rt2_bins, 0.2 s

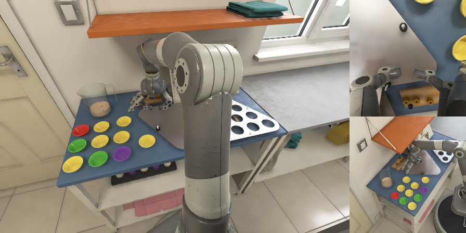R 590 -123 812, -1 1 -100, 51 86 0, 27, tips 0 -26 158, 30 124 157, 0 24 160, -30 124 157. Base. Head -31 42. Camera 12 114 1319, 63 -38 -67, -52 -86 0

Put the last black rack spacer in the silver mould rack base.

0 160 114 125 128 128 130 210 128 128 128 128 128 128 128 128 128 128 128 128 128 128 128 128 128
